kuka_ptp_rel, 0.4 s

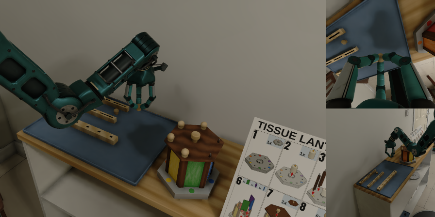R joints 50 25 95 34 -96 133, 420 -307 152, -1 2 -100, -99 -14 0, 11, tips 0 -13 151, 12 7 152, -12 7 151. Torso joints 725. Base. Camera -337 -365 668, 82 -3 -57, 2 -100 8

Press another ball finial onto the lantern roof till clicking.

PTP_REL {A1 10.45, A2 8.79, A3 -6.62, A4 -1.17, A5 -1.62, A6 1.54}
GRIP(34.4)
